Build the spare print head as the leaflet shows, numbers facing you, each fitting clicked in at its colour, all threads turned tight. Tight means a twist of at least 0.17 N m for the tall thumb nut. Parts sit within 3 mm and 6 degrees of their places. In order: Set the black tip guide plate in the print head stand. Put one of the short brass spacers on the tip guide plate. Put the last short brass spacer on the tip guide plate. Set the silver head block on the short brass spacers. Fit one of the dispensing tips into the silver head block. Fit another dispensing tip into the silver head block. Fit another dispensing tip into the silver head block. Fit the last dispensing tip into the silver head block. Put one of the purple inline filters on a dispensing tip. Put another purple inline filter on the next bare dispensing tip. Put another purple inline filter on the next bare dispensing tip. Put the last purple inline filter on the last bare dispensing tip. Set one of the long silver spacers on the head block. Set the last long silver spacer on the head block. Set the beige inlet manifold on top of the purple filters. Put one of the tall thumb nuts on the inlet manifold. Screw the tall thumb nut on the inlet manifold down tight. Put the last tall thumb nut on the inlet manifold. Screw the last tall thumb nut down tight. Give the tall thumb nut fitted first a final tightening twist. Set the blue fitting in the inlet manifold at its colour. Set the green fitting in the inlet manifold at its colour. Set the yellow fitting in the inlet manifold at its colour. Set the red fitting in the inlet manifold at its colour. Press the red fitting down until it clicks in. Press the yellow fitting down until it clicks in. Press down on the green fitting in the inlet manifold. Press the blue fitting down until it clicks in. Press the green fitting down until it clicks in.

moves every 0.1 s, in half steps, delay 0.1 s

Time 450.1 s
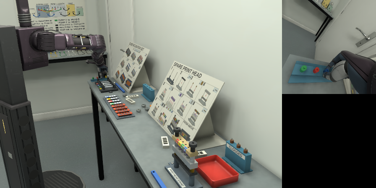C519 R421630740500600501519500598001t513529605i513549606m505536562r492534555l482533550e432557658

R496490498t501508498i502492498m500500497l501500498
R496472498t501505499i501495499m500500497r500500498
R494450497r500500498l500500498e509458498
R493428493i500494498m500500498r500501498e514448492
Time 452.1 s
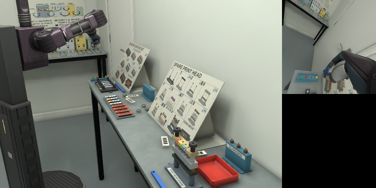C519 R413575731500600501519500598002t513529604i513549605m505537556r491535549l482534545e437521646

hold
B500498498
B501494493
B503488485
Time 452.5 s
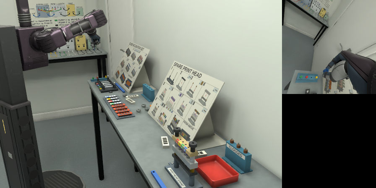C519 R413575730500600500519500598002t513529605i513549605m505537556r491535550l482534545e437521646

B504481477
B505475470
B506469462
B508463455
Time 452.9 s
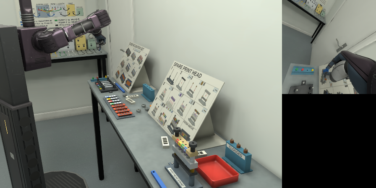C519 R426575722500600500525500597002t513529605i513549605m505537556r491535550l482534545e445521636

B508457449
B509452442
B509447436
R499498496500500500500 B509444431
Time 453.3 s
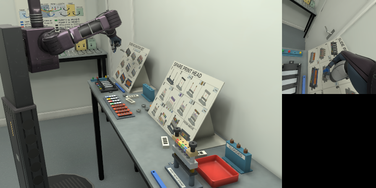C519 R456575698500600500539500592002t513529605i513549605m505537556r491535550l482534545e462521610

B509440427
B510437424
B511435422
B511433419
